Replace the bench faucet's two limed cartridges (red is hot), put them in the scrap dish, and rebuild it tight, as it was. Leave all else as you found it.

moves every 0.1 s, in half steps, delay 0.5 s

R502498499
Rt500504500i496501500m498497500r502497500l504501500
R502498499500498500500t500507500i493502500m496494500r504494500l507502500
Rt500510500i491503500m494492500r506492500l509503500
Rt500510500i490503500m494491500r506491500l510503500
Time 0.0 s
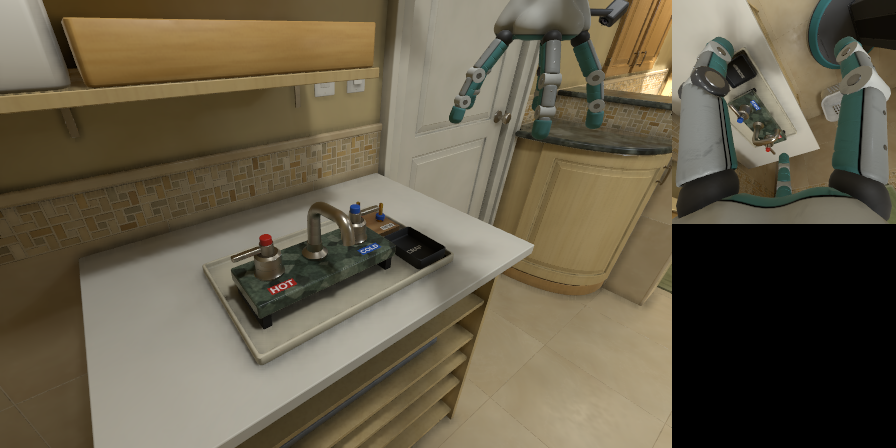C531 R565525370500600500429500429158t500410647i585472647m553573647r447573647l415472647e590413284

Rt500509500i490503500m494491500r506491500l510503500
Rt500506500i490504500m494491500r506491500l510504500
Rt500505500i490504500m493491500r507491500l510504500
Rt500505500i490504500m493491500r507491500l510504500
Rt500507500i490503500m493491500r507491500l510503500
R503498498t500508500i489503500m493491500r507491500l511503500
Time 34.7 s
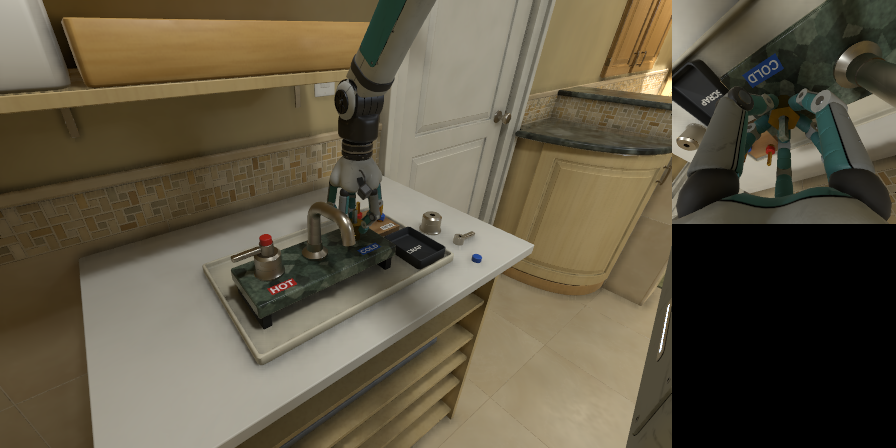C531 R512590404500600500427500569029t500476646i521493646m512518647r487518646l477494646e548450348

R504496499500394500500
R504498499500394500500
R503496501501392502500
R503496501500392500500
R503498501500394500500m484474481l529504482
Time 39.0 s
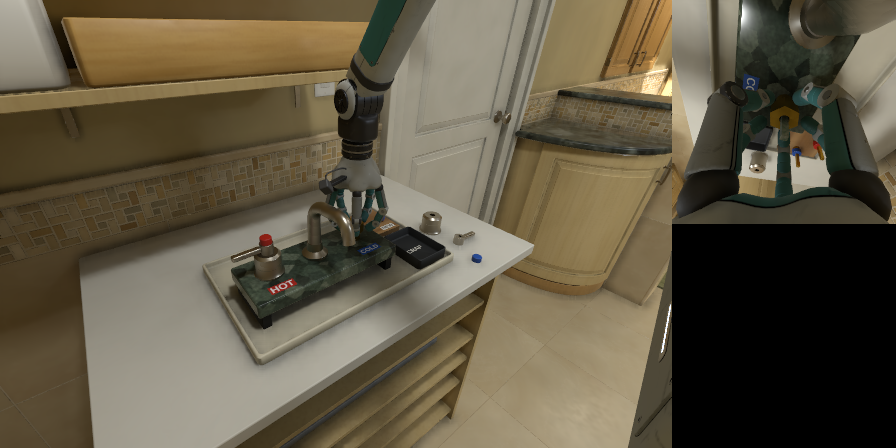C531 R512590404500600500511500599046t500469646i529491647m518525646r481525646l471490646e548450348

R502498499500606500500
R503498498500604500500
R502498499500586500500
R502498499500560500500
R502498499500532500500
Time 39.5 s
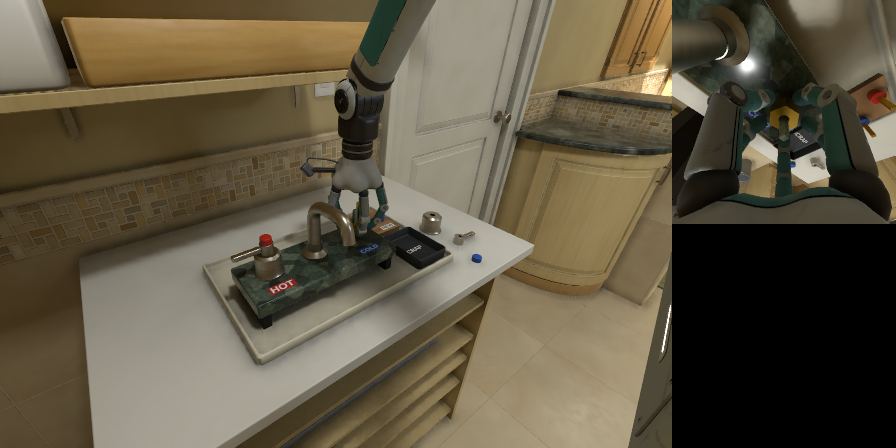C531 R512590404500600500589500546046t500469646i529491647m518525646r481525646l471490646e548450348

hold
hold
Rt500501500i498501500m500499500r501499500l501501500
Rt500504500i495502500m498496500r503496500l504502500
R502498499500498500500t500504500
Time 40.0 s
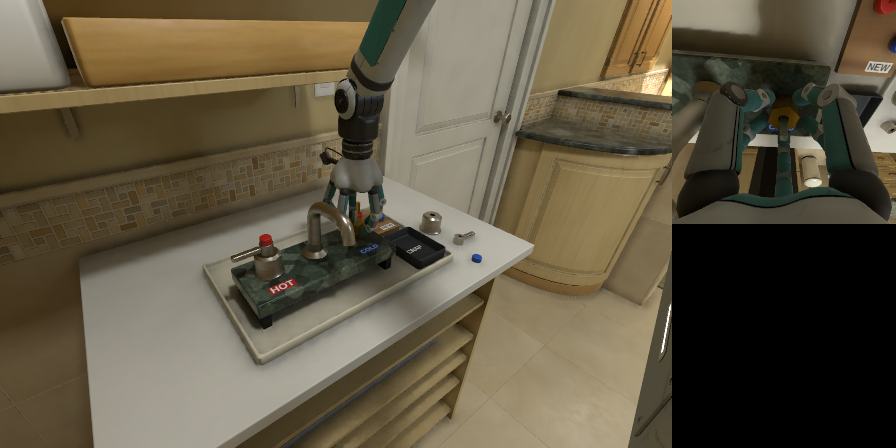C531 R512590404500600500596500473046t500469646i529491647m518525646r481525646l471490646e548450348

R502498499500496500500t500504500i495502500r503496500l504501500
R502498499500488500500t500504500i495502500m497497500r503496500l505501500
R502498499501478502500t500504500i495501500m497497500r503496500l505501500
R502498499501456502500t500499500i497501500m497497500r503496500l501500500
R503498498500434500500i499499500m498496501r500499500l499500500
R502500499500412500500i499499499m498496500
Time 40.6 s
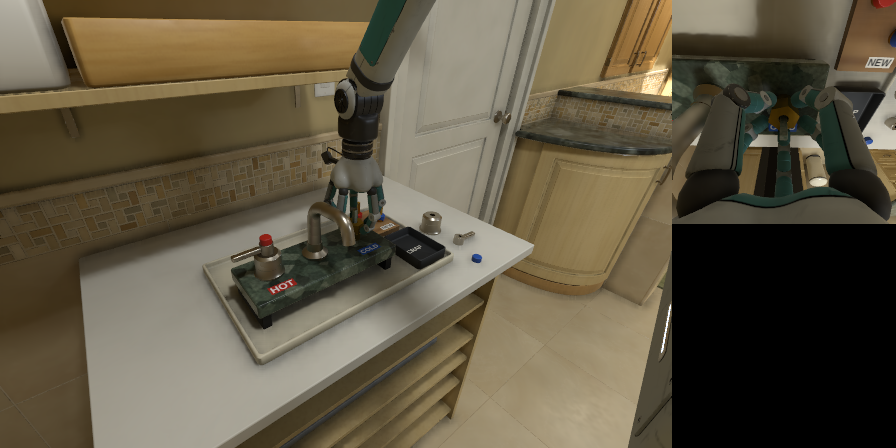C531 R512590404500600500596500472039t500472646i525492647m516522646r484522647l474492647e548450348

R502500499500398500500t500507498i490502496m497495498r505494497l508503497
R502498499500392500500t500515494i479505489m490486490r512485490l519506490
R501498497500392500500t500522489i470508481m485478482r517477482l528509483
R502498499500392500500t500522488i468508479m484477481r518476481l528509482
R502496499500390500500
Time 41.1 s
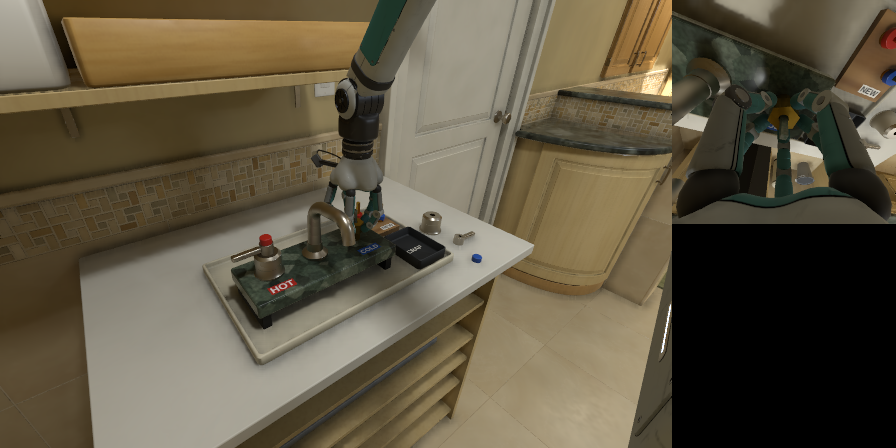C531 R512589404500600500599500511034t500472647i524494648m513519647r486519647l475492647e548450348

R503496498500390500500m486477482r518478482
R503496498500392500500i469506480
R503496498500392500500l526509483
R503496498500390500500
R503496498500390500500
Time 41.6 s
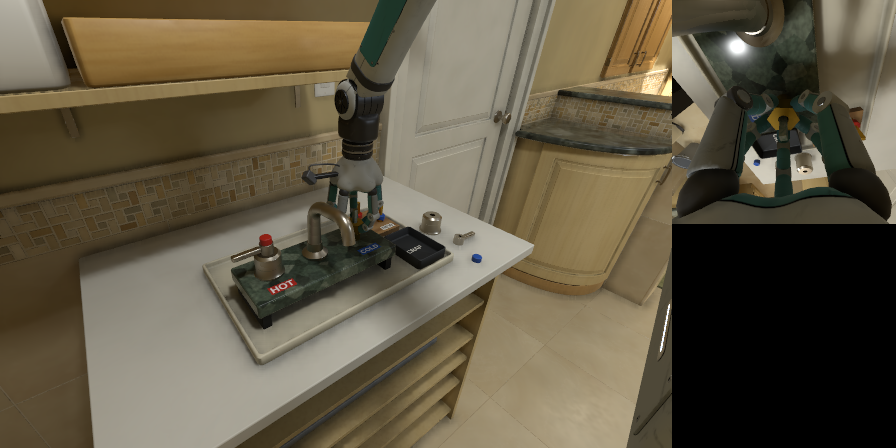C531 R512590404500600500546500589029t500475646i522496647m511518646r487517646l479493646e548450348

R503496498500390500500
R503496498500392500500
R503496498500392500500i468505480m487476483
R503496498500390500500
R503496498500390500500
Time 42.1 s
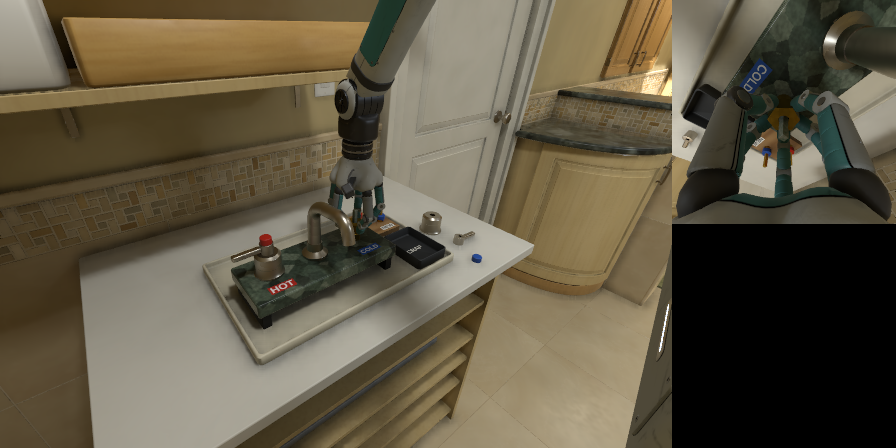C531 R512590404500600500450500587029t500476646i522496647m511518646r487517646l479493646e548450348

R504496499500390500500
R504496499500392500500
R504496499501392502500
R504496499501390502500
R504496499500390500500
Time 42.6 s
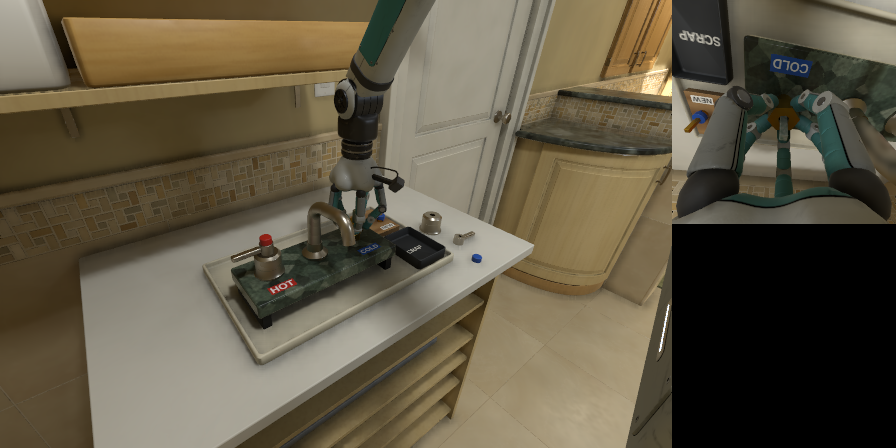C531 R512590404500600500400500505029t500476646i522496647m512518646r487517646l479493646e548450348

R503496501500390500500i468504480r519479483l526510484
R503496501500392500500
R503496501500396500500
R503496501500416500500
R503496501501442502500
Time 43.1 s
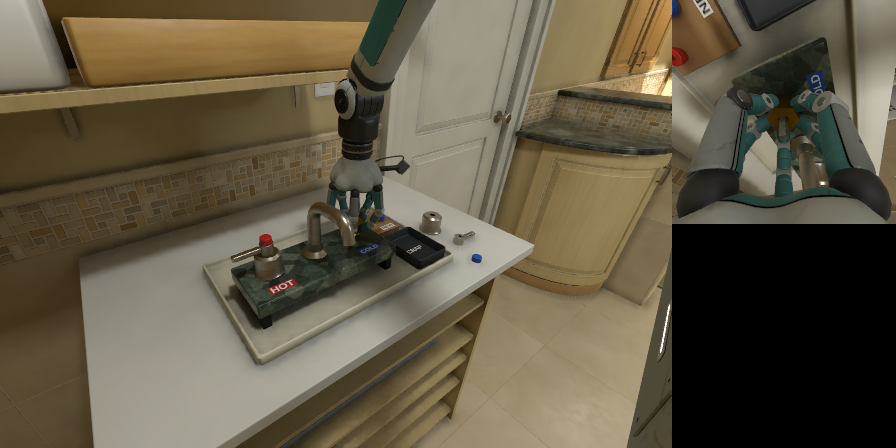C531 R512590404500600500442500418029t500476646i522496647m512518646r487517646l479493646e548450348

R503496501501470502500
R503496501500488500500
hold
Rm488476483
Rt500516492i475505486m490481488r514483488l520507488
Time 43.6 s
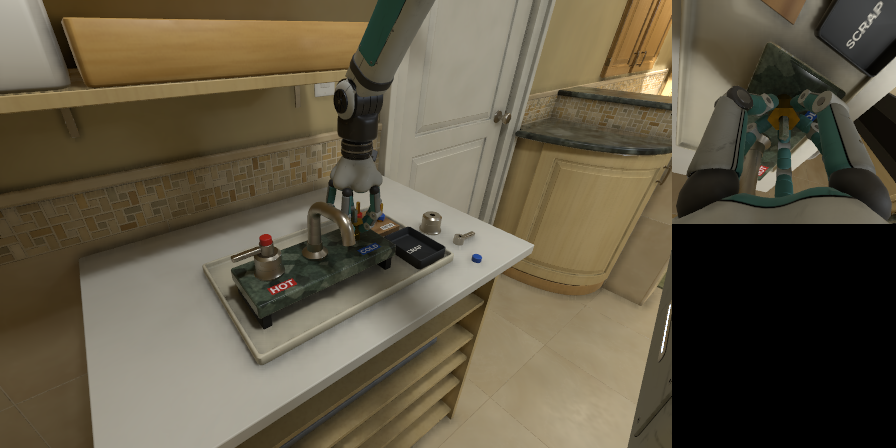C531 R512590404500600500525500403029t500476646i522495647m512518646r488517646l479494646e548450348

R503496501500502500500t500506498i491501497m497493497r505494497l507503497
R503496501500504500500t500499500i500500501m500501500r500501500l499500500
R503496501500504500500i501500500
R503498501500508500500t500499499i500500499m500500499r500500499
R503498501500526500500i500499499m500500499r500500499l500499499
R502498499500550500500t500497499i502499499m502501499r499501499l498498499
R502498499500576500500t500494500i506497499m504505499r496505499l495497499
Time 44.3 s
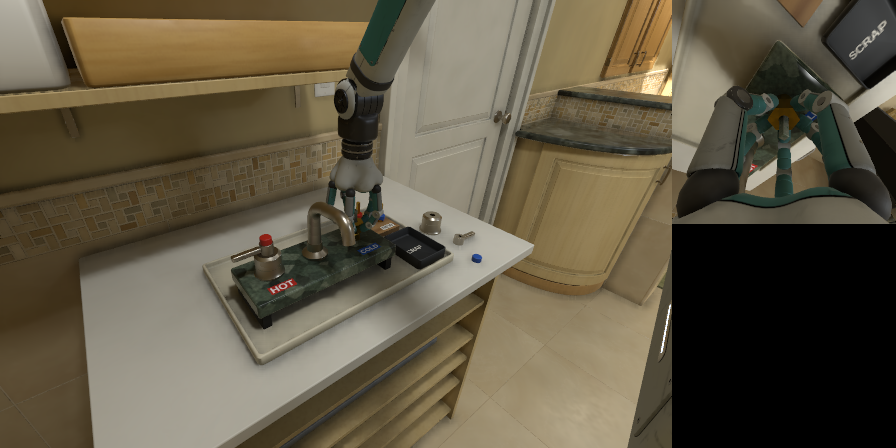C531 R512590404500600500534500406030t500475646i523495647m512518646r487518646l478494646e548450348

R502498499500596500500t500495501i506497500m505505500r495505500l494496500
R502498499500604500500t500498501i504497500r494506500
R502498499500606500500m502502501r498502501l498499501
R502498499500606500500t500501500i500498500
R503500498500606500500i500499500
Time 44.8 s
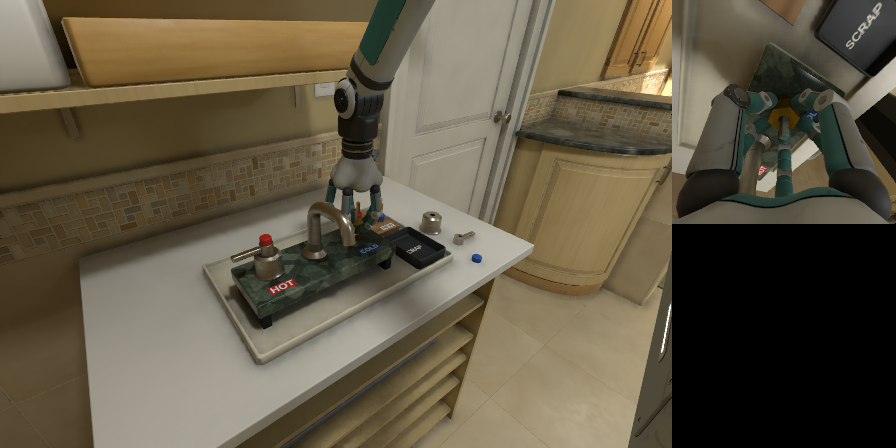C531 R512589404500600500514500401035t500473646i524495647m514520646r486521646l475494646e548450348

R503500498500608500500l501500500
R502498499500608500500
R502498499500606500500
R502498499500606500500
R502498499500606500500
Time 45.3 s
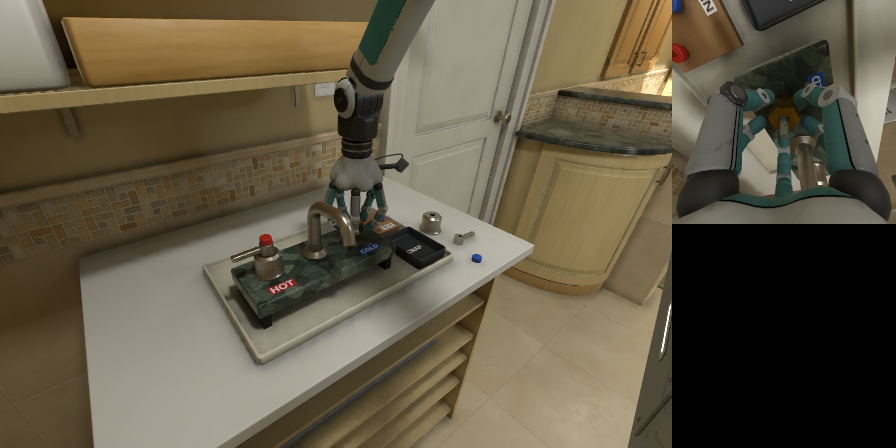C531 R512589404500600500429500429047t500469647i529491647m518525646r481526646l470490646e548450348

R502498499500606500500
R502498499500608500500
R502498499500608500500
R502498499500606500500
R502498499500606500500
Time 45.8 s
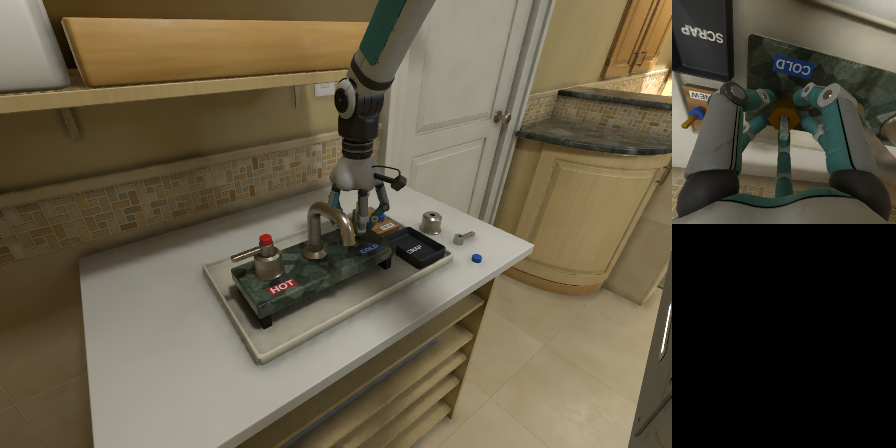C531 R512589404500600500402500519046t500469647i529491647m518525646r482525647l470490646e548450348

R503498501500606500500
R503498501500606500500
R502498499500608500500
R502498499502608499500
R502498499502606499500
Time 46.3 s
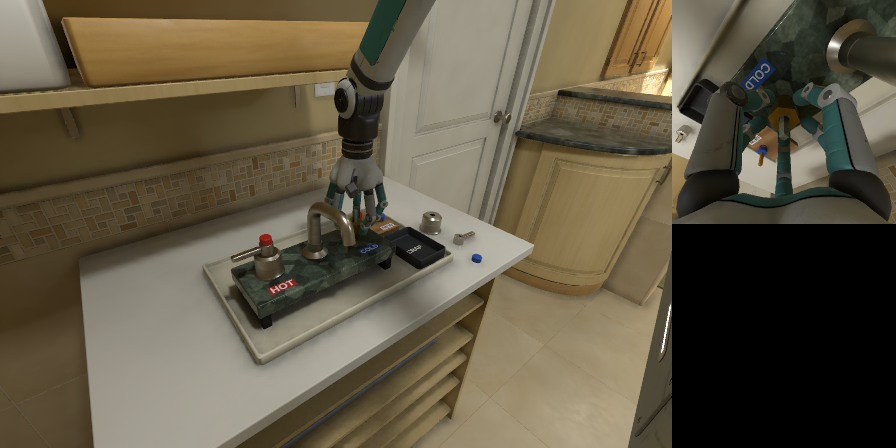C531 R512589404500600500461500592046t500469647i529491647m518525646r482525647l470490646e548450348

R502498499500606500500
R503498498501606502500
R503498498501608502500
R502498499500606500500
R500498500500586500500
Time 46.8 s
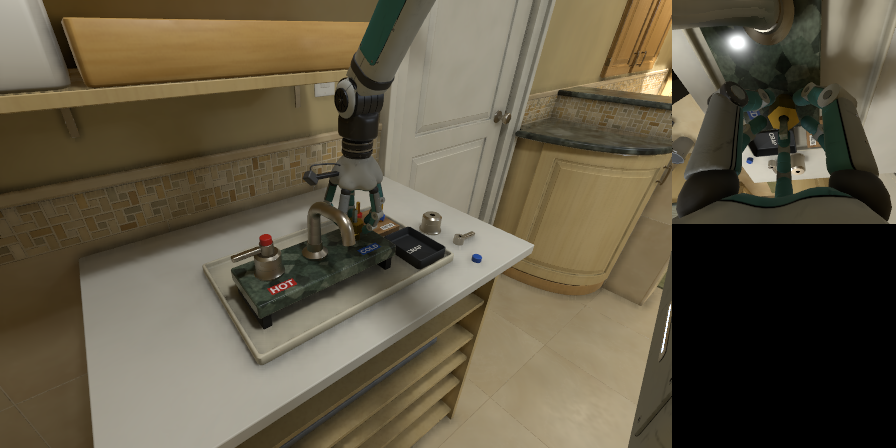C531 R512589404500600500555500583046t500469647i529491647m518525646r482525647l470490646e548450348

R502498499500562500500
R502498499500536500500
hold
hold
Rt500501500i499500500r500499500
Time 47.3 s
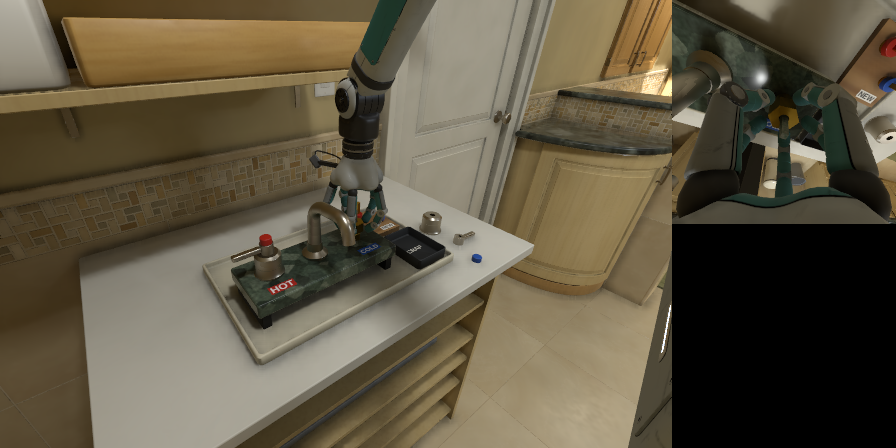C531 R512589404500600500600500501046t500469647i529491647m518525646r482525647l470490646e548450348

R503498498500498500500t500504500i496501500m498497500r503496500l504501500
Rt500505500i495501500l504502500
R502498499500496500500t500505500m497496500r503496500l504502500
R502498499500488500500t500505500i495502500m497496500r503496500l505502500
R502500499500478500500t500499500i495502500m497496500r503496500l505501500
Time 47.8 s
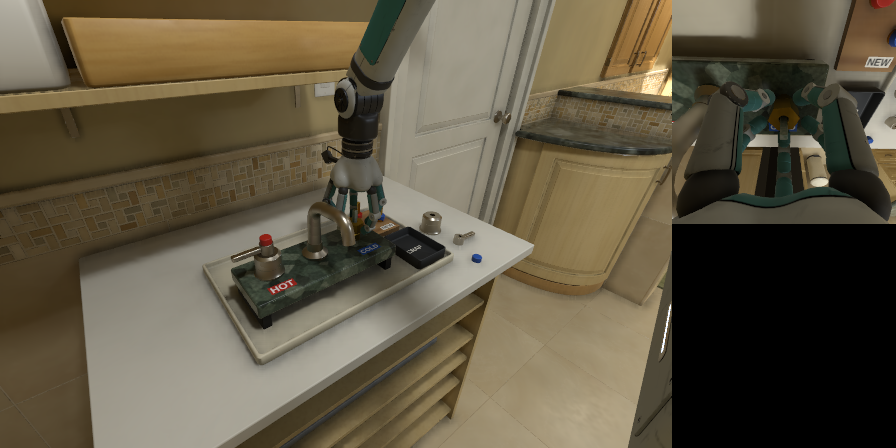C531 R512589404500600500596500471046t500469647i529491647m518525646r482525647l470490646e548450348

R503500498500456500500t500499500i495502500m497496500r503496500l505501500
R503498498500434500500i500499500m497496500r500499500l501500500
R502498499500412500500t500505498i493501497m497496498r504495497l506502497
R502498499500398500500t500514494i481505490m491487491r510486491l516506491
R502498499500392500500t500521490i471508483m485479484r516479484l526509484
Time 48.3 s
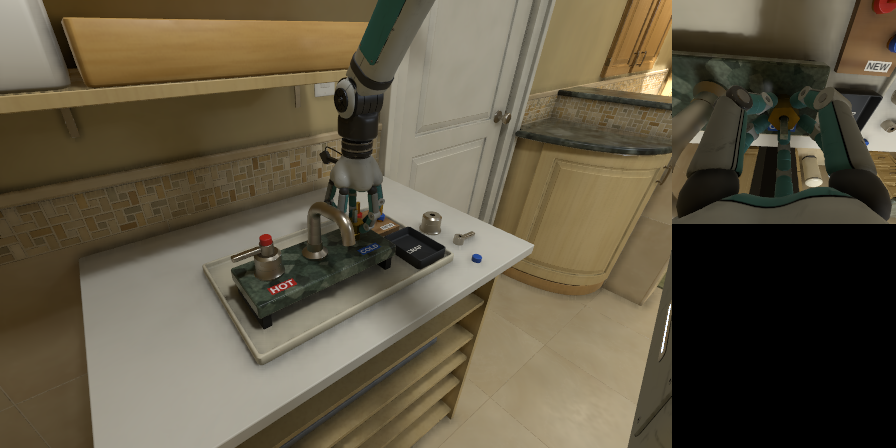C531 R512589404500600500597500477036t500474647i524492647m515521646r485520647l475492647e548450348

R502498499498392501500t500521489i469508480m484477482r517477482l528510482
R502496499498392501500
R502496499500390500500
R502496496500390500500
R502496496500390500500
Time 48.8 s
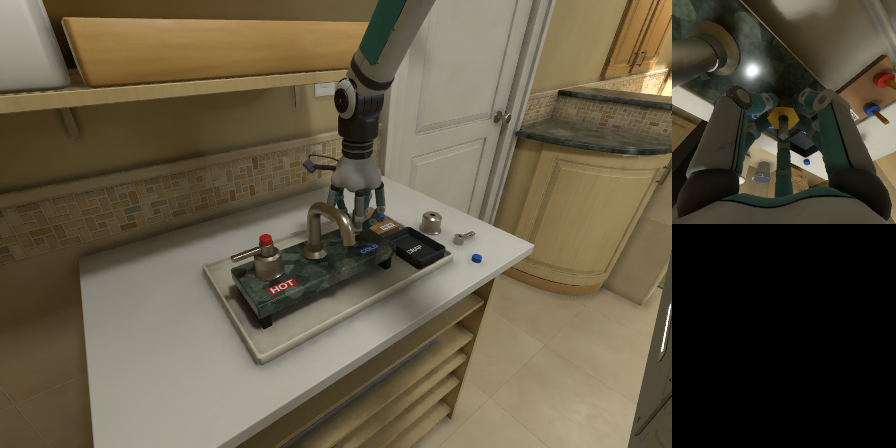C531 R512589404500600500588499548030t500475646i524494647m513518646r487517646l478492646e548450348

R503496498500392500500
R503496498500392500500
R503496498500390500500
R503496498500390500500
R503496498500392500500i469505481r517478483l526509483
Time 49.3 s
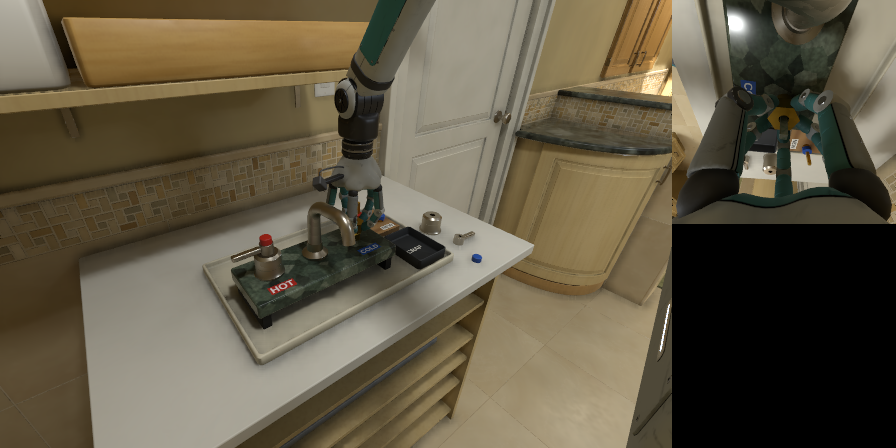C531 R512589404500600500507500600029t500476646i523495647m512518646r487517646l479493646e548450348

R503496498500392500500
R503496498500390500500
R503496498500390500500
R503496498500392500500
R503496498500392500500
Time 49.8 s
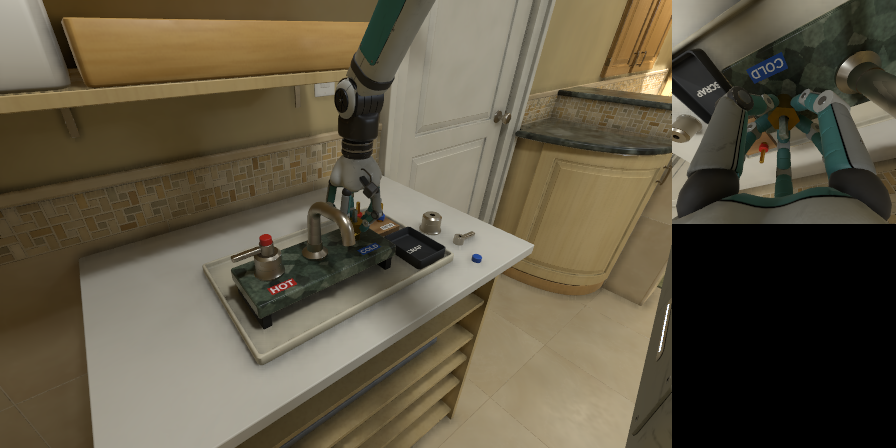C531 R512589404500600500420500560029t500476646i523495647m512518646r487517646l479493646e548449348

R504496499500390500500
R504496499500390500500m486477483r518478483
R504496499500392500500
R504496499500392500500
R504496499500390500500
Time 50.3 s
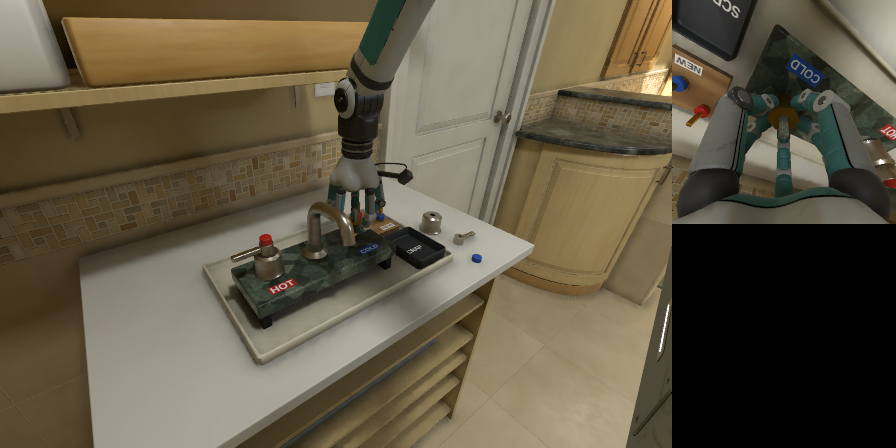C531 R512589404500600500406500466029t500476646i523495647m512518646r487517646l479493646e548450348

R504496499500394500500
R504496499500416500500
R503496501500442500500
R503496501500470500500
hold
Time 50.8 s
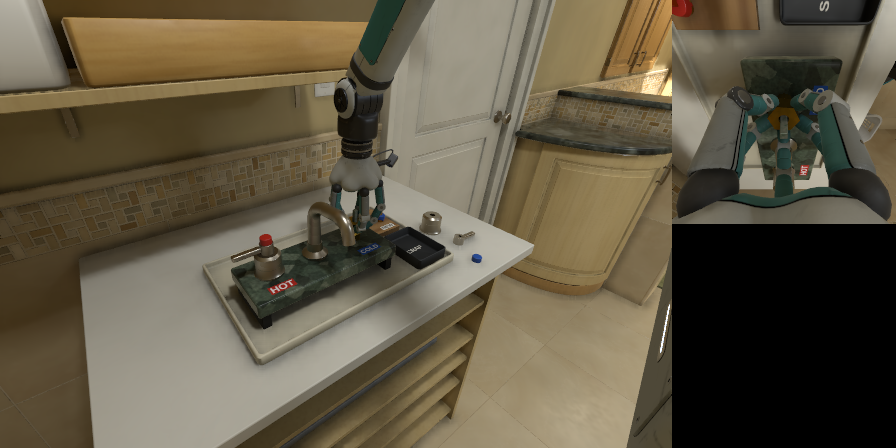C531 R512589404500600500478500402029t500476646i523495647m512518646r487517646l479493646e548450348

Rt500518490i471503483m488479486r516481485l523509485
Rt500520489i468504481m486477484r518479483l526510483
Rt500515492i476505486m489482488r514483488l520508488
Rt500505498i491501497m496494497r505494497l507502497
Rt500499500i500501500m500501500r499500500l500499500
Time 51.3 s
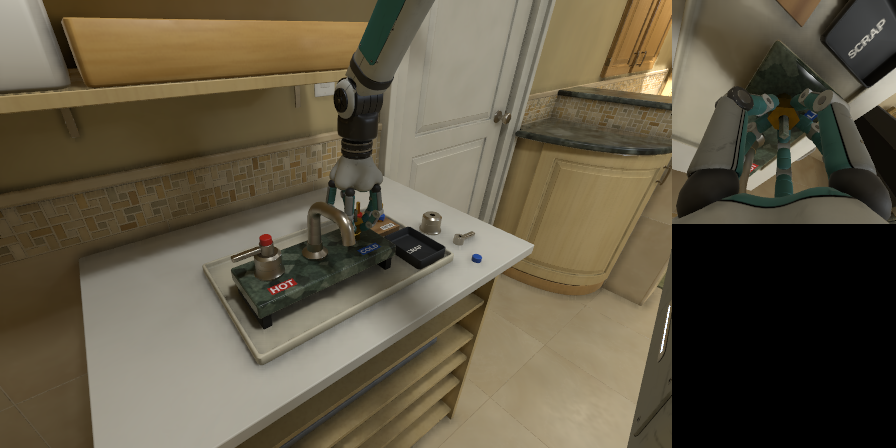C531 R512589404501600500534500406029t500476646i523495647m512518646r487517646l479493646e548449348

R503498501501502502500i501500500
R503498501501508502500r500500499l500500499
R503498501500528500500t500499499i500499499m500500499r500500499l500500499
R503498501500550500500t500497499i502499499m502502499r499502499l498499499
R502498499500576500500t500494500i505497500m504505500r496505500l494497500
R503498498500596500500t500494500m505505500r495506500l493497500
R502498499500604500500t500497501i503497500m503503501l494497500
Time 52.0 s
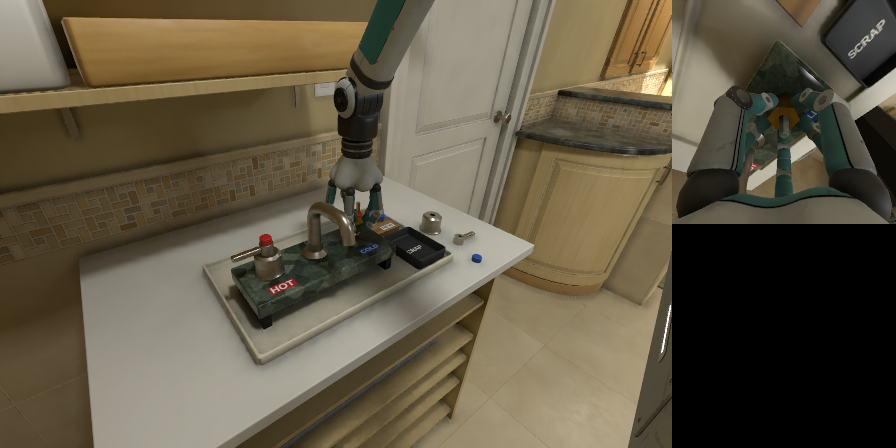C531 R512589404500600500533500406033t500474646i525495647m513520646r486519647l477493647e548449347

R502498499500606500500t500500501r498502501l498499501
R502498499500606500500
R502498499500606500500t500501500
R502498499500606500500
R502498499500608500500
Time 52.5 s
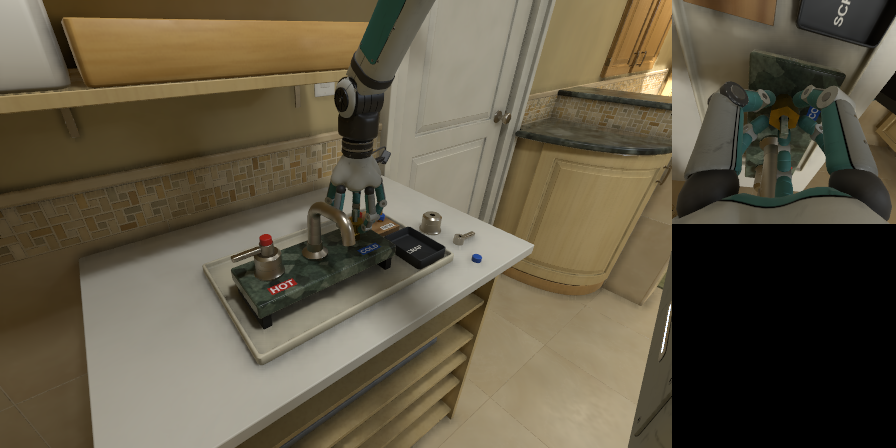C531 R512589404500600500480500402043t500469646i529492647m516524646r483523646l472491646e548449347

R502500499500608500500
R502500499500606500500
R502498499500606500500
R503498498500606500500
R502498499501606502500
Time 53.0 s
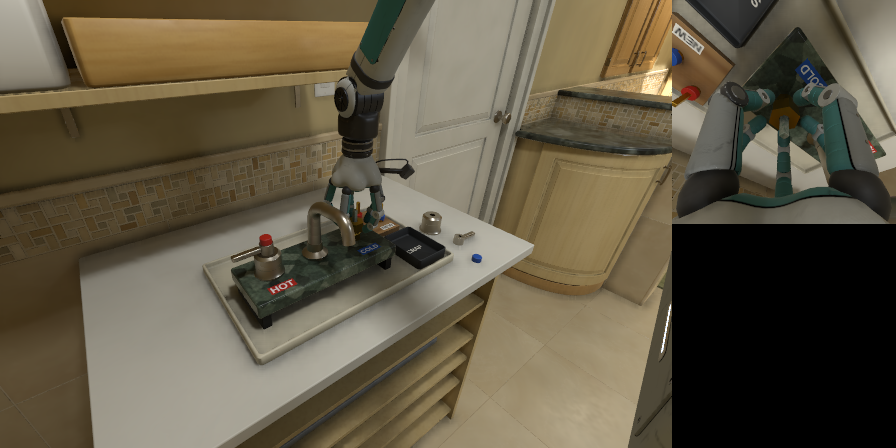C531 R512589404500600500408500461046t500469647i530491647m518525646r481525647l470490647e548449348

R502498499501608502500
R502498499500608500500
R503498501500606500500
R502498499500606500500
R502498499500606500500
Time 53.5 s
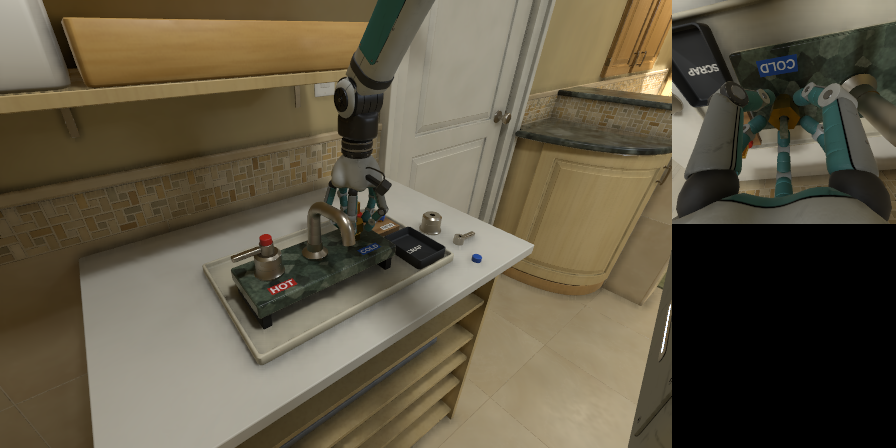C531 R512589404500600500417500555046t500469647i530491647m518525646r481525647l470490647e548449348

R502498499500606500500
R502498499500608500500
R503498498500608500500
R503498498500606500500
R502498499501606502500
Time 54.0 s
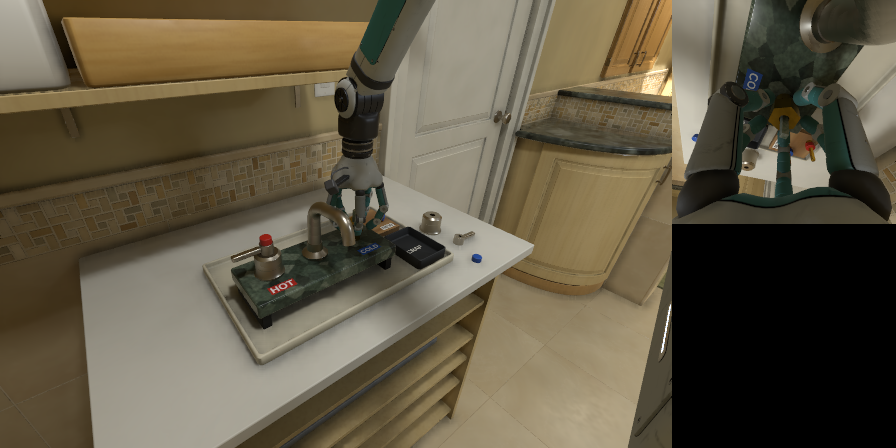C531 R512589404500600500500500600046t500469647i530491647m518525646r481525647l470490647e548449348

R502498499501606502500
R502498499500606500500
R503498501500588500500
R502498499500562500500
R502498499500534500500
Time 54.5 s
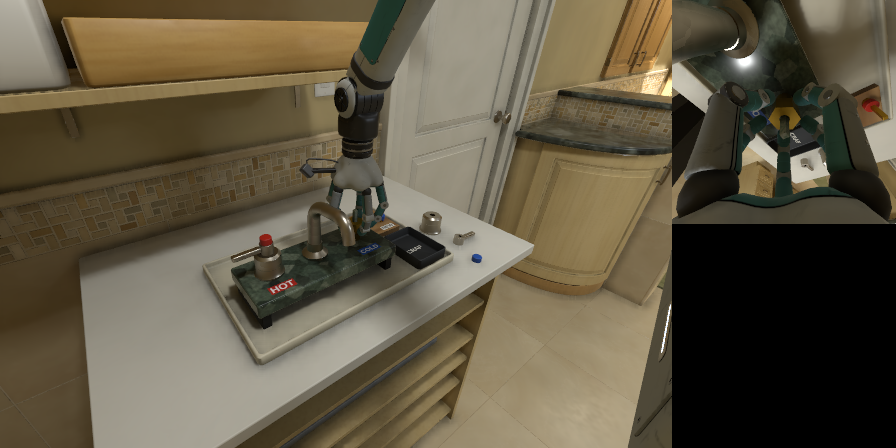C531 R512589404500600500583500556046t500469647i530491647m518525646r481525647l470490647e548449348

R502498499500514500500
hold
hold
R502498499500498500500t500503500i497500500m499498500r502497500l503501500
Rt500505500i495501500m497496500r504495500l506502500
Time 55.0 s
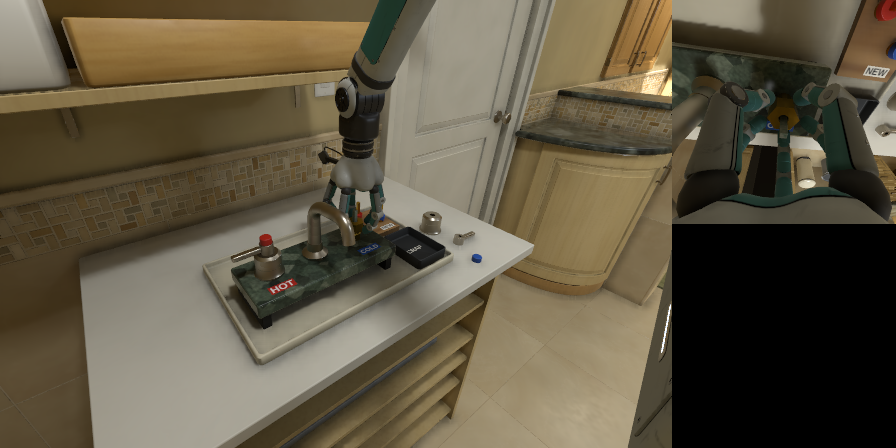C531 R512589404500600500597500477046t500469647i530491647m518525646r481525647l470490647e549449348

R500498500500498500500t500505500
R500498500500496500500t500505500i495502500m497496500r504495500l506502500
R502498499500488500500t500505500i495502500m497496500r504495500l506502500
R503498498500478500500t500503500i498501500m497496500r504495500l506502500
R503498498500456500500i498500499m499498499r502498499l503501499
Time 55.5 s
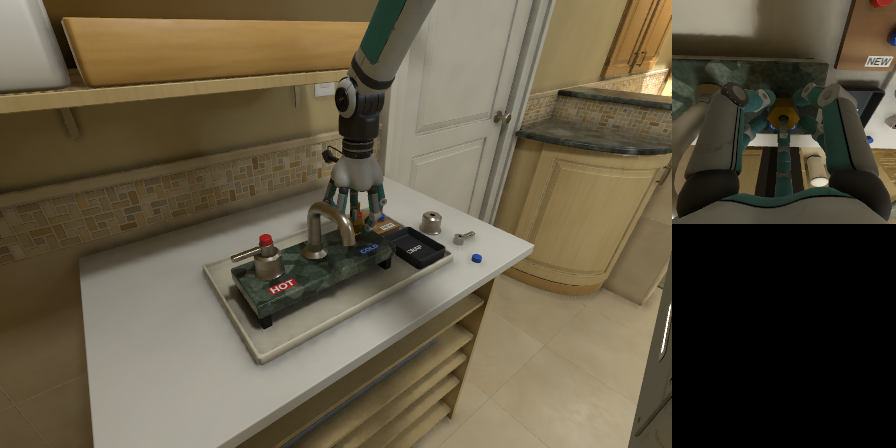C531 R512589404500600500596500471044t500470647i529491647m517524647r482524647l471490647e549449348

R502500499500434500500t500509495i486504493m493489494r509489493l512505493
R502500499500412500500t500517491i476507486m487481487r514482486l522508486
R503498501500398500500t500517491i476507486m487481487r514482486l522508486
R503498501501392502500
R502496499501392502500t500517490i474507485m487479486r516481485l523509485
